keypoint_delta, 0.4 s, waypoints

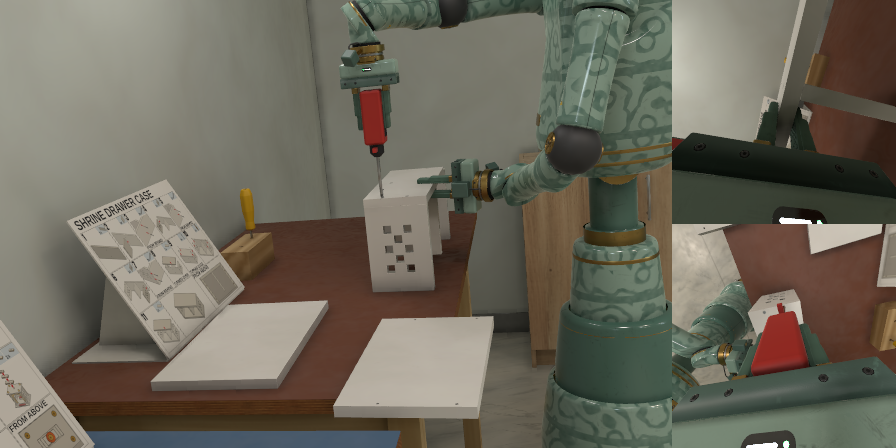R 61 142 1608, 0 100 0, -98 0 22, 42. L 160 305 1734, -90 0 44, 0 100 2, 17. Base. Camera 1297, -2 21 98, 99 11 0

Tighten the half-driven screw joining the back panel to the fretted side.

R500497500490500502510500498 L499502499501477502502511501 B500500499
